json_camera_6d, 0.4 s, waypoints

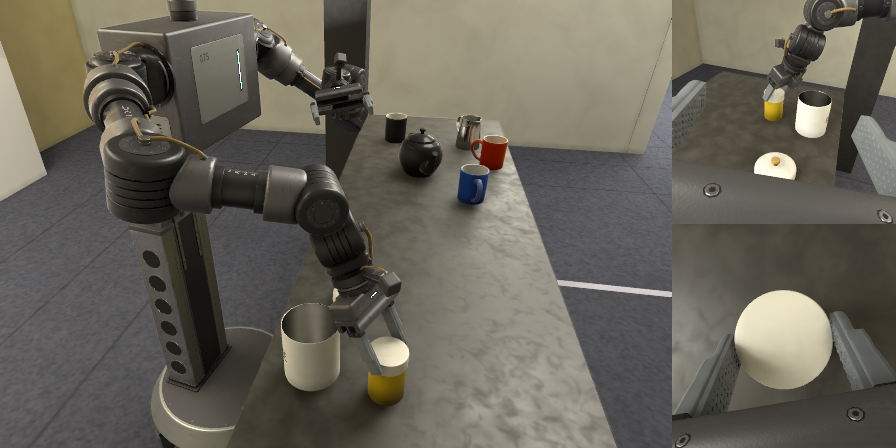R 83 207 748, 40 90 20, -59 42 -69, 66. L 17 -246 1037, 10 57 -82, -98 19 1, 110. Camera 651, 0 -86 -51
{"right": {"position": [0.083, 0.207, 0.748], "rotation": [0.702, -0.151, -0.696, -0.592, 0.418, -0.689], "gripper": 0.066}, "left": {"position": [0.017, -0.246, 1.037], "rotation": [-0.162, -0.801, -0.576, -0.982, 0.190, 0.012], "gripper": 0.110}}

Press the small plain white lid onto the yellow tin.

{"right": {"position": [0.083, 0.214, 0.751], "rotation": [0.703, -0.152, -0.695, -0.591, 0.418, -0.689], "gripper": 0.050}, "left": {"position": [0.017, -0.246, 1.036], "rotation": [-0.163, -0.802, -0.575, -0.982, 0.190, 0.012], "gripper": 0.110}}
